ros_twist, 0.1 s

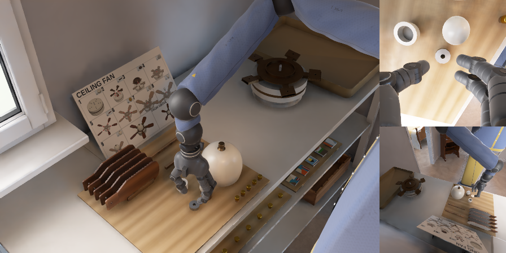R 637 19 884, -2 0 -100, -96 -29 2, 44, tips 0 -34 177, 15 32 178, -15 32 178. Base. Camera -21 677 1996, 53 -53 -66, -72 -69 -3

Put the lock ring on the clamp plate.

twist: {linear: {x: 0.000, y: 0.001, z: -0.025}, angular: {x: 0.00, y: 0.00, z: 0.00}}
gripper: {position: 0.044}
thumb: {thumb_x: 0.000, thumb_y: 0.000, thumb_z: 0.000}
index: {index_x: 0.000, index_y: 0.000, index_z: 0.000}
middle: {middle_x: 0.000, middle_y: 0.000, middle_z: 0.000}
cmd_vel: {linear: {x: 0.000, y: 0.000}, angular: {z: 0.00}}
